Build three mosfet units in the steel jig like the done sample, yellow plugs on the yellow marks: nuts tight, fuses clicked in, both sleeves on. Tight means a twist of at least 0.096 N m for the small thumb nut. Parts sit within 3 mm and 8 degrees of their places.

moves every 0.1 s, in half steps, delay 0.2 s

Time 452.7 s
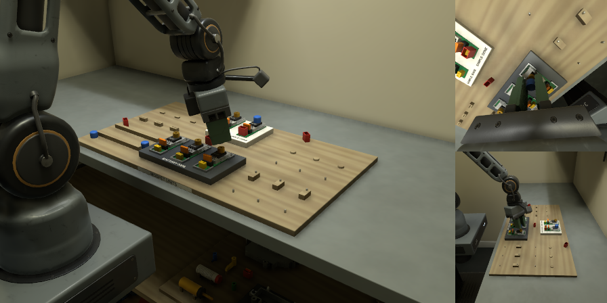C525 R495592449520598505519501402017e443489398

R500500500
hold
hold
hold
hold
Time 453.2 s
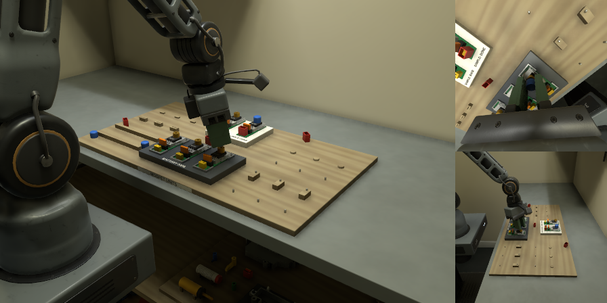C525 R495593449519598505519501402017e443489399

R500506500
R502512500
R504510501
R504504501500500502500
R504502501497500512500
R504504501495500521500
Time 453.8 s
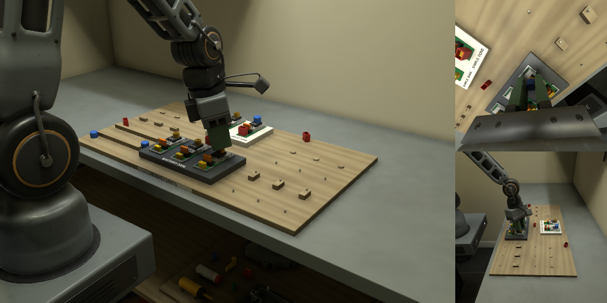C525 R496595450519598505519501402017e444490400

R502504500497500524500
R500504500498500520500
R500508500497500512500
R500512500
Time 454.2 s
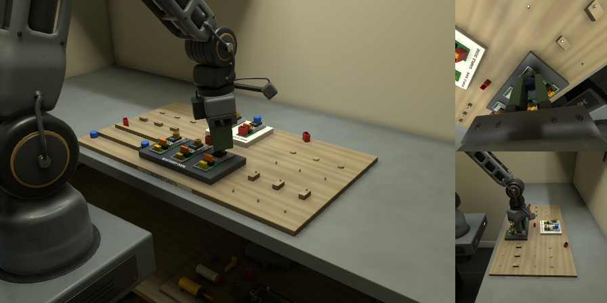C525 R496595450504600502519501402017e449491403

hold
hold
R500502500500500500510
R500502500500500500507
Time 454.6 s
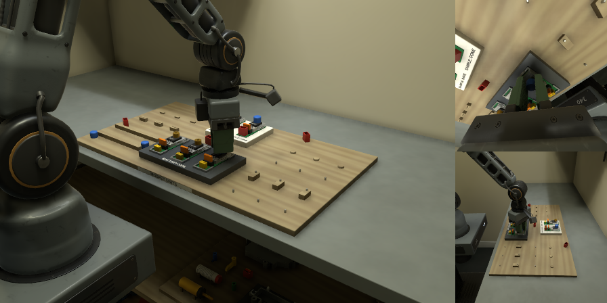C525 R496597450501600501519501402017e450492404

hold
hold
R500500500
hold
hold
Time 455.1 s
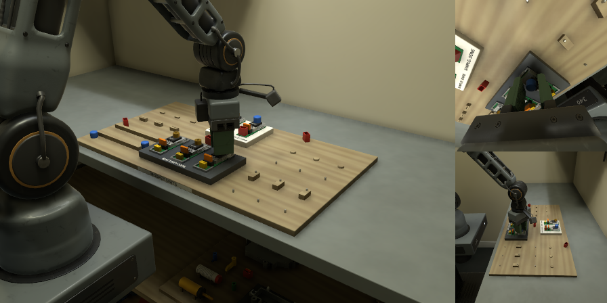C525 R496597449501600501519501402024e450492404

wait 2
R500478500
R498456502500498500500
R487450505500494500500
R474456515500488500503
R450474530500476500500
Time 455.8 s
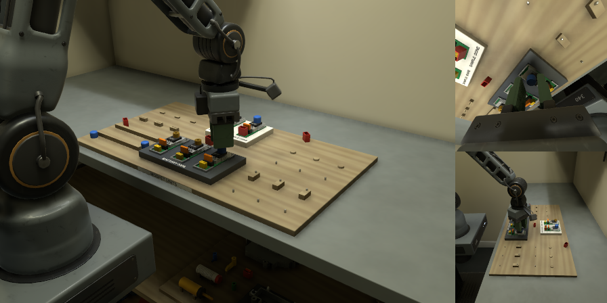C525 R495591450501600501520501402024e446490400

R427492543500464500500
R415500551500460500500
R413504553500458500500
R412526555500456502500
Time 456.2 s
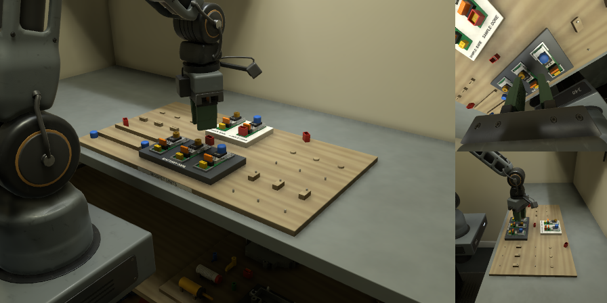C525 R483586457501600501540501408027e440489399

R413548553500458502500
R422552549500462502500
R432542538500466500500
R453530529502476500500
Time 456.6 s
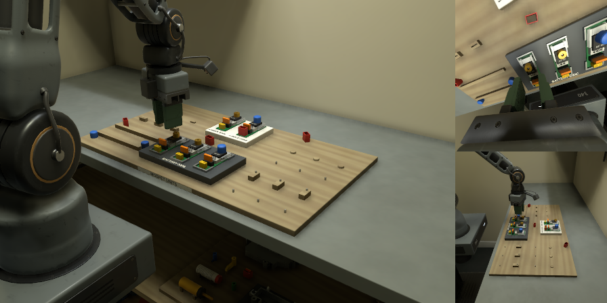C525 R465591467501600501564500423027e439490405

R471520518502486502500
R488510508
hold
R500500500
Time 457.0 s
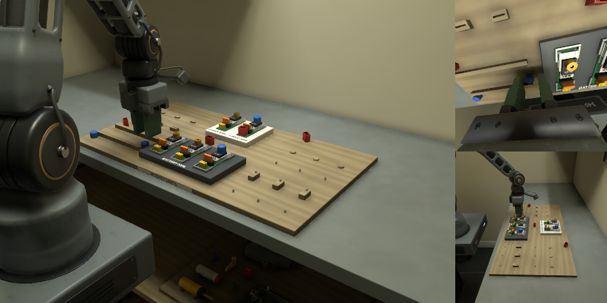C525 R454599474500600501578500437027e438492412

hold
hold
R500516500
R500528500
R500526500
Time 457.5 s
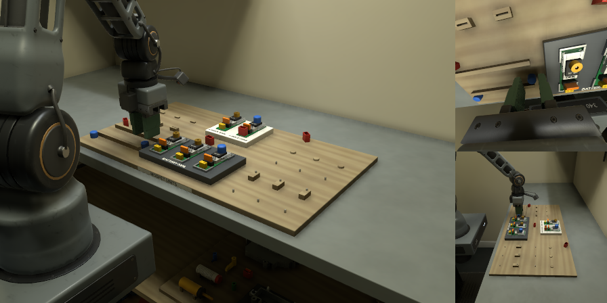C525 R454600474500600501578501437027e438493413

R500518500
R500512500
R500506500
hold
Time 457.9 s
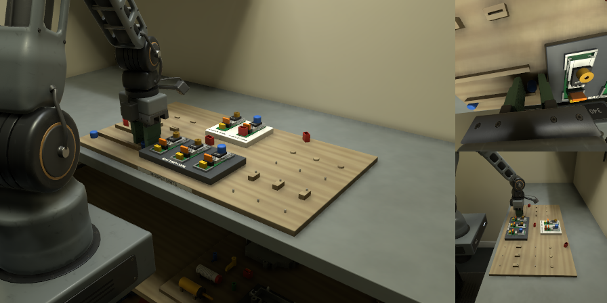C525 R454605474500600501578501437027e439494416

hold
R500500500500500500493
hold
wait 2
R500500500500500500493
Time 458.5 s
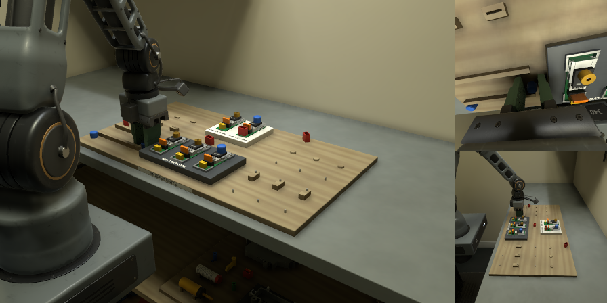C525 R454605474500600501578501437020e439494417

hold
hold
hold
R500500500500500500493
R500500500500500500504
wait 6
R500478500
R502456498
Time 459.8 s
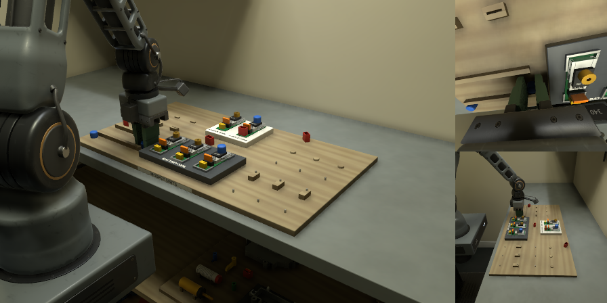C525 R454605474500600501578501437017e439494417

R511442494502504498500
R525440489503508497500
R548458476504516493500
R571482466506522489500
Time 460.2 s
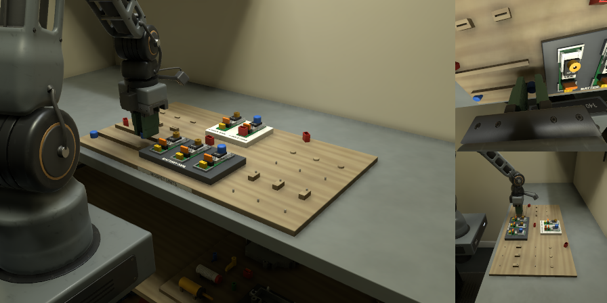C525 R455595473501600502576501435017e437491408

R582496463509526488500
R582498461509528488500
R574500463508526490500
R564500469508522490500
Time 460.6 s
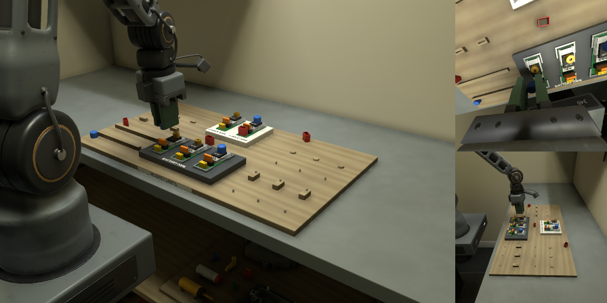C525 R471591466509599507564500423017e439489401

R546500477506516493500
R527502488505510495500
R511508494
R502512498500502500500
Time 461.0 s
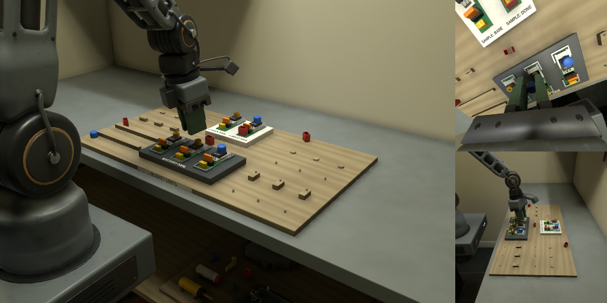C525 R483591460516598511552501415017e440489399

R500510500
hold
hold
hold
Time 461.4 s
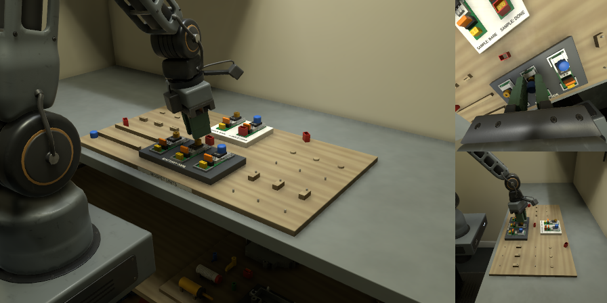C525 R484593460516598511550501414017e440489400

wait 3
R502506500
R502512500
R504510501500500498500
R504504501500500500500
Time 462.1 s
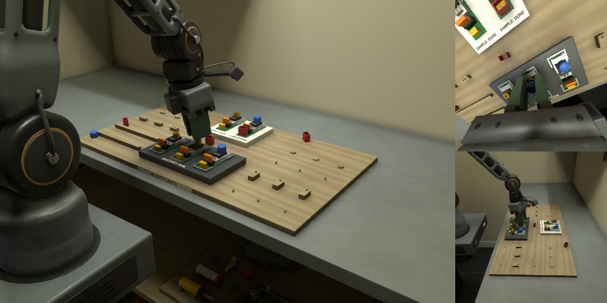C525 R484594460516598511551501414017e441489401

R502502500494500511500
R502504500488500520500
R502504502487500522500
R500506502490500518500
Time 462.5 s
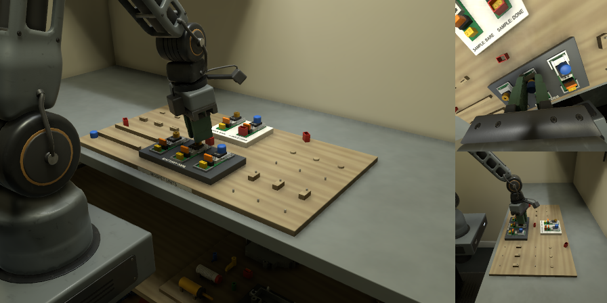C525 R485595460509599506551501414017e444490404

R500508500
R500510500499500504500
R498508498
hold
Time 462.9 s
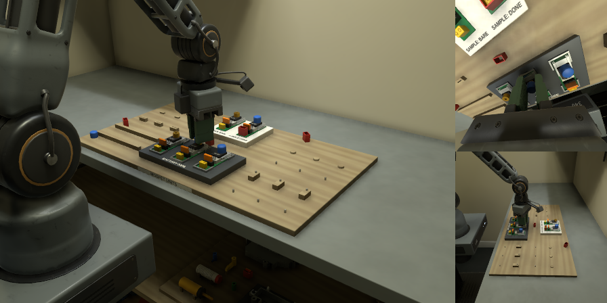C525 R485597460501600502550501414017e447492407

hold
R500500500500500498510
R500500500500500500507
hold
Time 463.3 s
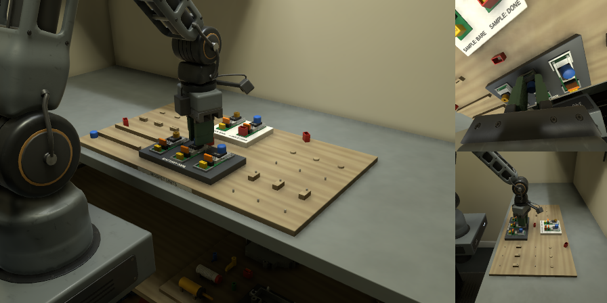C525 R485597460501600502550501414017e447492407

hold
hold
hold
hold
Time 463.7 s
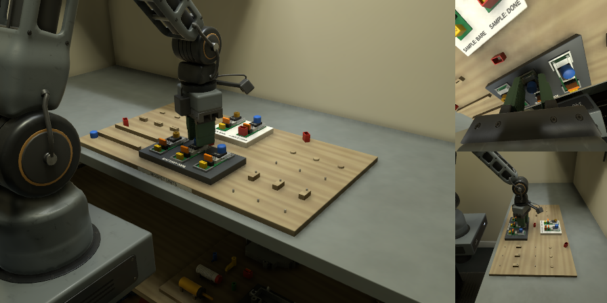C525 R485597460500600502550501414024e447492407

hold
R500478500
R498460502
R485472505500498498500
R466492513500494500503
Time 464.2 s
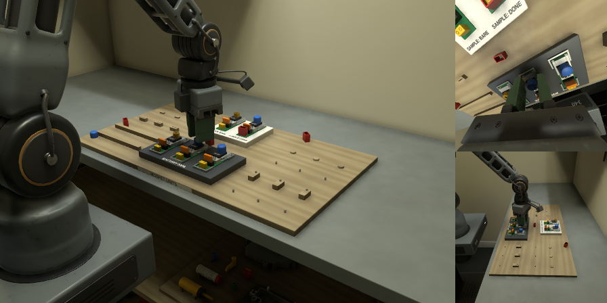C525 R485593460500600502550502414024e445491405

R435500527498488500500
R406500539498484500500
R390500544500482500500
R388500545500482500500
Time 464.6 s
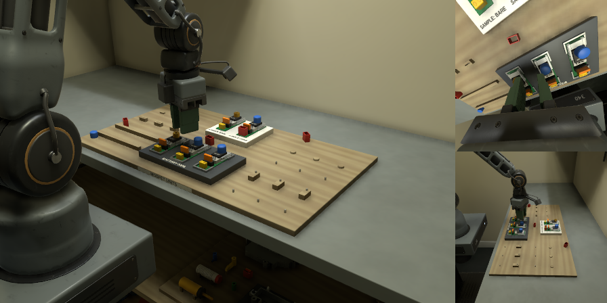C525 R471591466501600501557500418027e440490405

R386500545500480502500
R385502547500480502500
R385508547502482500500
R388516545502484502500
